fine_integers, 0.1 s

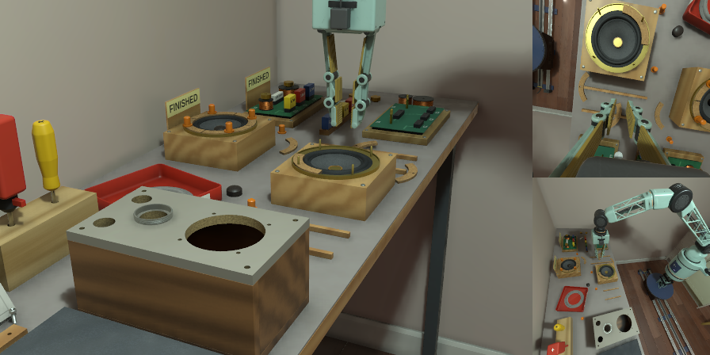R 1026 -158 952, -1 1 -100, 100 4 0, 27. Camera 614 1003 1316, 42 -83 -38, -90 -45 -2
102644,-15764,95171,-21725,-22523,-81,2688

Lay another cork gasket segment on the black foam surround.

102563,-19521,93771,-23399,-20910,-137,2688
